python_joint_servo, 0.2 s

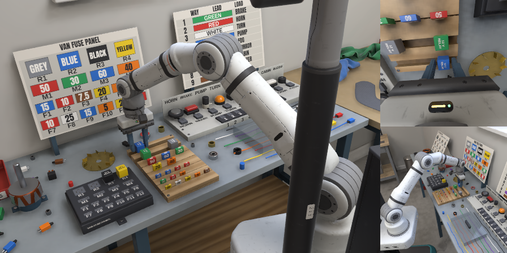R joints -40 46 75 0 60 19, 559 414 40, -1 0 -100, -34 94 0, 40. Torso joints 447. Camera -521 417 725, 85 -14 -50, -20 -98 -5
arm.servo_j([-0.690, 0.797, 1.310, 0.007, 1.041, 0.337])
arm.gripper.move(0.040)
torso.move(0.447)

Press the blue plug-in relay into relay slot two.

arm.servo_j([-0.690, 0.799, 1.308, 0.007, 1.042, 0.337])
arm.gripper.move(0.000)
